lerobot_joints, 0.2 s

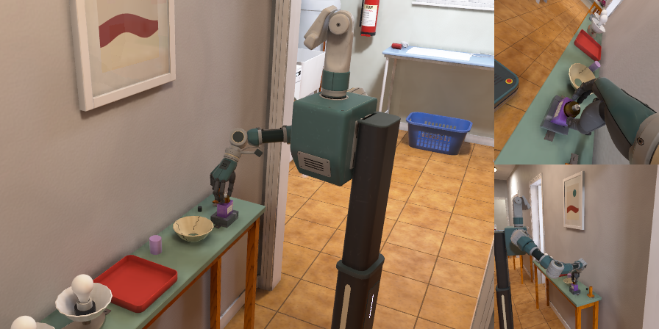R joints 47 39 -64 85 92 -65 -65, 498 -73 903, -1 1 -100, -10 99 1, 37, tips 15 21 124, 24 73 125, 7 73 125, -10 41 65, -21 40 59. Torso joints 825. Base. Camera -619 1263 1787, 56 -73 -40, -78 -62 4
{"j1.pos": 47.2, "j2.pos": 38.8, "j3.pos": -63.8, "j4.pos": 84.7, "j5.pos": 91.9, "j6.pos": -65.3, "j7.pos": -65.2, "grip.pos": 39, "thumb_x.pos": 15.0, "thumb_y.pos": 20.6, "thumb_z.pos": 124.5, "index_x.pos": 24.0, "index_y.pos": 72.9, "index_z.pos": 125.3, "middle_x.pos": 6.7, "middle_y.pos": 73.1, "middle_z.pos": 125.4, "ring_x.pos": -9.7, "ring_y.pos": 40.6, "ring_z.pos": 65.4, "little_x.pos": -21.1, "little_y.pos": 39.9, "little_z.pos": 58.8, "t1.pos": 824.8, "forward.pos": 0.0, "left.pos": 0.0, "turn_left.pos": 0.0}

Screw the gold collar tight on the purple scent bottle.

{"j1.pos": 52.4, "j2.pos": 31.6, "j3.pos": -66.2, "j4.pos": 73.4, "j5.pos": 96.9, "j6.pos": -81.6, "j7.pos": -90.0, "grip.pos": 39, "thumb_x.pos": 14.9, "thumb_y.pos": 20.4, "thumb_z.pos": 124.5, "index_x.pos": 24.0, "index_y.pos": 72.9, "index_z.pos": 125.3, "middle_x.pos": 6.7, "middle_y.pos": 73.1, "middle_z.pos": 125.4, "ring_x.pos": -9.8, "ring_y.pos": 40.6, "ring_z.pos": 65.7, "little_x.pos": -21.3, "little_y.pos": 38.9, "little_z.pos": 59.7, "t1.pos": 824.8, "forward.pos": 0.0, "left.pos": 0.0, "turn_left.pos": 0.0}
